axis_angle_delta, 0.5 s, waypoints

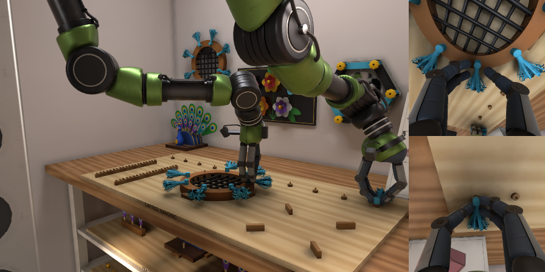R 616 -317 775, -1 3 -100, -4 100 3, 7, tips 0 -12 145, 12 12 147, -12 11 147. L 499 -37 798, -3 -1 -100, 94 33 -4, 23, tips 0 21 145, 12 -19 147, -12 -19 147. Base. Camera -181 -543 1048, 70 70 -17, 70 -71 -2

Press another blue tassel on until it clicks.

right position: 0.0 0.0 1.5; gripper: 0.0; thumb: 0.0 1.0 -0.4; index: 0.0 -0.9 -0.4; middle: 0.0 -0.6 -0.2
left position: -1.2 0.1 1.3; rotation: -0.32 -0.94 0.09 0.5; gripper: 2.3; thumb: 0.0 -0.1 0.0; index: 0.0 0.0 0.0; middle: 0.0 0.0 0.0
base: 0.0 0.0 0.0
